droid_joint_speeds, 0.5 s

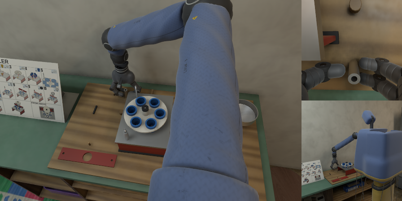R joints 95 12 -125 78 -57 11 79, 852 -26 36, 0 0 -100, 18 98 0, 22, tips 0 -23 158, 15 22 160, -15 22 160. Torso joints 836. Camera 141 -215 907, 61 6 -79, 4 -100 -4

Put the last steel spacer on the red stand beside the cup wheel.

[-0.03, -0.01, 0.00, -0.03, 0.01, -0.02, -0.01, 0.86, 0.000, 0.000, 0.000, 0.000, 0.000, 0.000, 0.000, 0.000, 0.000, 0.005]
